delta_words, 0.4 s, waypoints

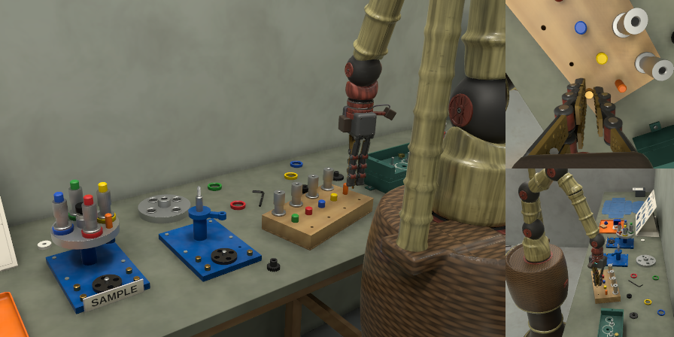R 265 508 1213, 0 100 0, -25 0 97, 10. Base. Camera 618, 0 37 93, 100 -1 0

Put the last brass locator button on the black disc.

R left 120 up 20 near 79 ccw 14 close 10 B500500500
